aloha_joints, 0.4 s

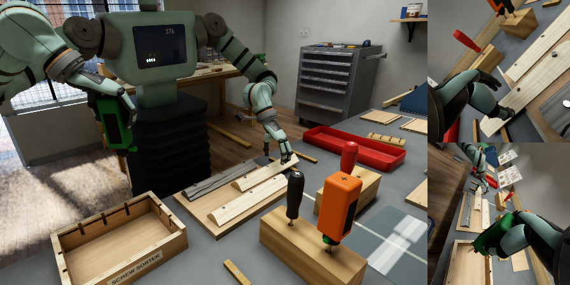R joints 32 66 -8 110 125 -99 12, 428 -280 1081, -7 4 -100, 54 84 0, 36, tips 22 16 104, 17 64 105, 3 64 105. L joints 32 39 -45 108 44 -92 87, 475 156 866, 0 -1 -100, -100 -2 0, 54, tips 13 -6 105, 18 -72 106, 3 -72 106. Torso joints 310. Base. Camera 933 -387 1251, -75 51 -43, 58 81 -5
[0.567, 0.672, -0.788, 1.889, 0.766, -1.607, 1.515, 0.66, 0.013, -0.006, 0.105, 0.018, -0.072, 0.106, 0.003, -0.072, 0.106, 0.560, 1.150, -0.140, 1.928, 2.177, -1.726, 0.212, 0.44, 0.022, 0.016, 0.104, 0.017, 0.064, 0.105, 0.003, 0.064, 0.105, 0.310, 0.000, 0.000, 0.000]

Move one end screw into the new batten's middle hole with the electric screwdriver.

[0.595, 0.557, -0.798, 1.935, 0.783, -1.811, 1.626, 0.37, 0.013, -0.018, 0.105, 0.018, -0.060, 0.106, 0.003, -0.057, 0.106, 0.574, 1.155, -0.151, 1.920, 2.193, -1.733, 0.221, 0.26, 0.022, 0.040, 0.097, 0.017, 0.047, 0.101, 0.003, 0.058, 0.103, 0.310, 0.000, 0.000, 0.000]
